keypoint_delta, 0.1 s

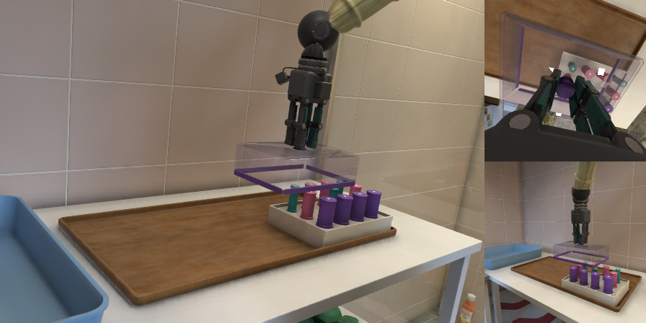R 149 149 997, -1 100 1, 78 1 63, 27. Camera 372, 2 21 98, 99 -11 0

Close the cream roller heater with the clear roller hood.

R546499516510501507495501495
